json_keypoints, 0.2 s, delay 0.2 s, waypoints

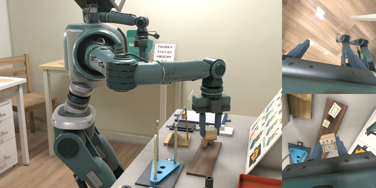R 407 -426 82, 0 0 -100, 100 10 0, 37. L 263 402 185, 0 0 -100, 0 -100 0, 110. Base. Camera 102 -1405 473, 8 96 -25, 100 -8 0
{"right": {"points": [406.4, -426.0, 202.3, 378.3, -428.9, 82.2, 435.3, -423.2, 82.4]}, "left": {"points": [262.5, 402.3, 304.6, 262.7, 337.5, 184.5, 262.7, 467.5, 184.7]}, "base": [0.0, 0.0, 0.000]}

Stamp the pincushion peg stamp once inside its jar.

{"right": {"points": [457.1, -344.8, 229.2, 448.3, -340.0, 109.2, 466.7, -348.9, 109.2]}, "left": {"points": [262.7, 402.4, 304.4, 262.9, 337.6, 184.3, 262.9, 467.6, 184.5]}, "base": [-0.5, -0.5, 0.000]}
